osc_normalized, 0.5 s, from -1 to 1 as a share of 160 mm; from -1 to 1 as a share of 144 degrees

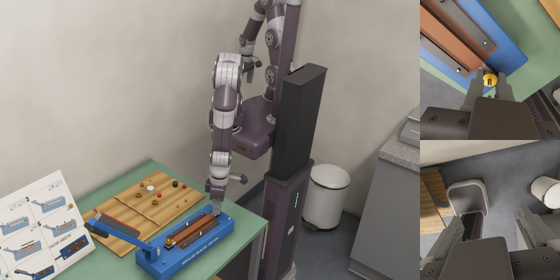R 303 -279 253, 0 0 -100, 0 -100 0, 94. L -79 398 91, 1 -1 -100, 52 -86 1, 23. Base. Camera -810 1409 1127, 52 -68 -51, -77 -63 5

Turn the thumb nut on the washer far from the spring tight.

[0.000, 0.000, 0.000, 0.000, 0.000, 0.000, -1.00, -0.002, -0.005, 0.000, 0.001, 0.000, -0.047, 0.63, 0.000, 0.000, 0.000]
